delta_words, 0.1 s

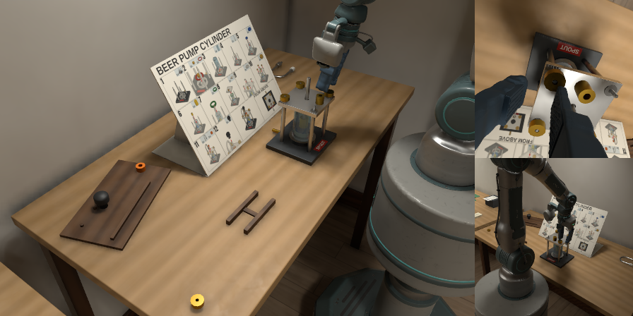R 222 521 957, -20 98 -2, -55 -13 -83, 32. Base. Camera 695, 0 62 78, 100 0 0

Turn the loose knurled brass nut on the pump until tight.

R right 3 down 5 away 10 tipaway 0 B500500500
